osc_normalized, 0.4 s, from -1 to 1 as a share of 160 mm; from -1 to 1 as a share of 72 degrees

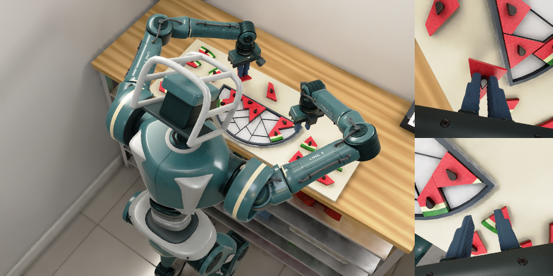R 468 -173 81, 0 1 -100, 82 -57 -1, 30. L 544 129 96, 0 0 -100, -87 49 0, 11. Base. Camera -519 -471 1521, 44 32 -84, 58 -81 0

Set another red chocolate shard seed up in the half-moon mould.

[0.416, -0.598, -0.011, 0.000, 0.000, 0.015, 0.45, -0.465, -0.580, -0.015, -0.001, 0.001, -0.211, 0.85, 0.000, 0.000, 0.000]
